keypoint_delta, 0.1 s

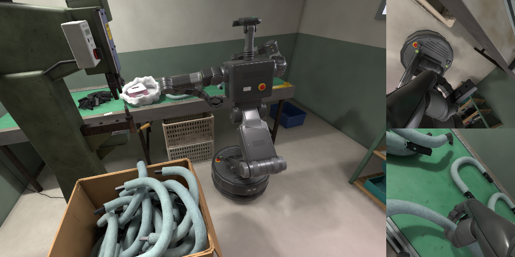R 298 665 1747, 10 97 -20, -48 23 84, 14, tips 16 35 123, 21 64 124, 5 64 124, -12 63 120, -28 87 110. L 182 697 1381, 100 1 -4, 1 -100 -3, 21, tips 17 -27 125, 18 -64 126, 5 -63 125, -12 -57 122, -28 -59 109. Base. Camera 1494, -4 57 82, 100 7 0

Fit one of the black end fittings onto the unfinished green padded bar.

R500507504481502504503497484t502537480i499477491m500489496r500496499l500501500 L500500500500515500500485499t501472491i501520492m499507497r500499500l500500500 B500500500
